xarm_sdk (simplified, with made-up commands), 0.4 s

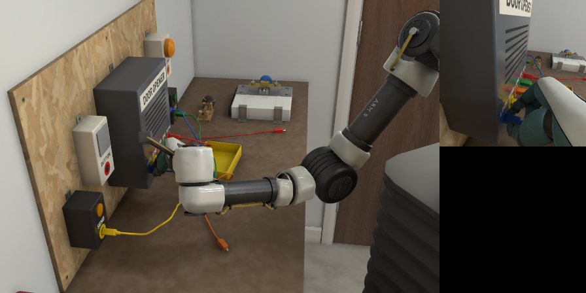R 505 -460 127, 38 -53 -76, -56 -78 26, 0, tips 9 40 122, 16 62 127, 7 45 63, -10 43 56, -22 41 51. Base. Camera 749 445 700, -36 -79 -49, -91 42 -2
arm.set_servo_cartesian([505.4, -460.2, 126.9, 160.8, -36.5, -23.9])
arm.set_gripper_position(0)
arm.move_thumb(9.3, 40.0, 122.1)
arm.move_index(15.8, 62.1, 127.5)
arm.move_middle(6.7, 45.4, 63.1)
arm.move_ring(-9.9, 42.9, 56.4)
arm.move_little(-21.9, 41.5, 51.0)
base.move(0.0, 0.0, 0.0)

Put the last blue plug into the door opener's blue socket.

arm.set_servo_cartesian([500.5, -446.6, 136.2, 161.2, -36.0, -23.0])
arm.set_gripper_position(118)
arm.move_thumb(11.5, 29.0, 123.5)
arm.move_index(14.0, 70.7, 125.4)
arm.move_middle(6.7, 44.4, 67.1)
arm.move_ring(-9.9, 41.4, 59.3)
arm.move_little(-21.4, 39.5, 53.0)
base.move(0.5, -0.2, 0.0)
